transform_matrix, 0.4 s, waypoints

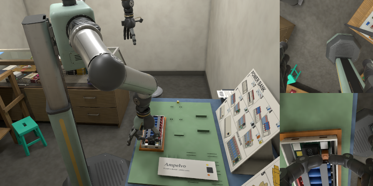R 241 -392 36, 2 1 -100, -88 47 -1, 8, tips 0 -15 129, 23 78 145, 0 11 130, -23 80 144. L 414 298 302, 0 0 -100, 0 -100 0, 126, tips 0 76 145, 23 -74 147, 0 -74 147, -23 -74 147. Base. Camera 0 -1123 735, 26 83 -50, 94 -34 -7
right matrix: -0.469 -0.883 0.017 0.241 -0.883 0.470 0.006 -0.392 -0.013 -0.012 -1.000 0.036; gripper: 0.008; thumb: 0.000 -0.015 0.129; index: 0.023 0.078 0.145; middle: 0.000 0.011 0.130; ring: -0.023 0.080 0.144
left matrix: 1.000 0.000 -0.002 0.414 0.000 -1.000 0.000 0.298 -0.002 0.000 -1.000 0.302; gripper: 0.126; thumb: 0.000 0.076 0.145; index: 0.023 -0.074 0.147; middle: 0.000 -0.074 0.147; ring: -0.023 -0.074 0.147
base: 0.000 0.000 0.000

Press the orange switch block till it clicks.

right matrix: -0.481 -0.877 0.000 0.242 -0.877 0.481 0.005 -0.391 -0.005 0.002 -1.000 0.040; gripper: 0.015; thumb: 0.000 -0.018 0.129; index: 0.023 0.097 0.134; middle: 0.000 0.015 0.130; ring: -0.023 0.099 0.132
left matrix: 1.000 0.000 -0.002 0.414 0.000 -1.000 -0.001 0.298 -0.002 0.001 -1.000 0.302
